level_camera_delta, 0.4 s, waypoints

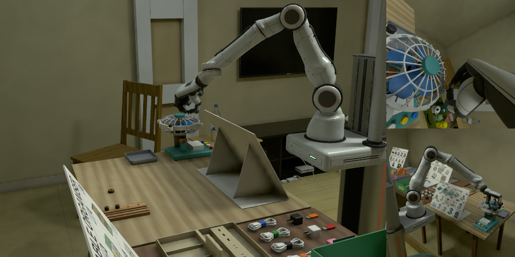R -30 442 1961, 8 90 43, -93 -9 37, 0, tips 24 49 154, 26 79 157, 9 63 92, -14 60 82, -31 59 74. Base. Camera 631, 0 26 97, 100 1 0

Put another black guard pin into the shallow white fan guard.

R503504498500500500499t501504498i500496498m500500500r500500500l500500500 B500500500
